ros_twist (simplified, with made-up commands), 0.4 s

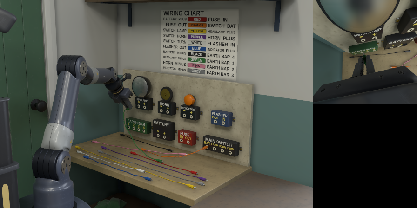R 668 211 978, 65 6 -76, 9 -100 -1, 10. Base. Camera -749 -1180 1432, 74 63 -22, 65 -76 0

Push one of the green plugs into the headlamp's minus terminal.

twist: {linear: {x: 0.060, y: 0.000, z: -0.003}, angular: {x: 0.00, y: 0.01, z: -0.16}}
gripper: {position: 0.000}
cmd_vel: {linear: {x: 0.000, y: 0.000}, angular: {z: 0.000}}
